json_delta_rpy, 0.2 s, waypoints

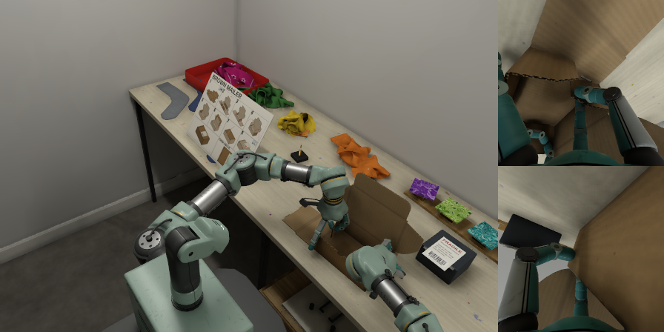R 638 -133 48, 78 9 -62, -5 100 9, 10, tips 0 -18 133, 6 6 133, -11 7 133. L 597 62 44, 21 -1 -98, 34 94 7, 70, tips 0 -3 139, 96 -55 128, -13 -9 146. Base. Camera -149 -433 984, 48 61 -63, 80 -60 3

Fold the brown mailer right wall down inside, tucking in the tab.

{"right": {"position": {"x": 1.5, "y": -0.5, "z": -6.0}, "rotation": {"roll": 0.0, "pitch": 0.1, "yaw": 0.0}, "grip": 0.04, "thumb": {"thumb_x": 0.0, "thumb_y": 3.0, "thumb_z": -1.0}, "index": {"index_x": -1.0, "index_y": -3.0, "index_z": -2.0}, "middle": {"middle_x": 4.0, "middle_y": -3.0, "middle_z": -2.0}}, "left": {"position": {"x": -0.4, "y": 0.2, "z": -9.5}, "rotation": {"roll": 0.6, "pitch": -0.1, "yaw": 0.1}, "grip": 0.48, "thumb": {"thumb_x": 0.0, "thumb_y": -12.6, "thumb_z": -9.8}, "index": {"index_x": -3.8, "index_y": 2.8, "index_z": 3.9}, "middle": {"middle_x": 12.7, "middle_y": 13.3, "middle_z": -8.3}}, "base": {"forward": 0.1, "left": -0.1, "turn_left": 0.0}}
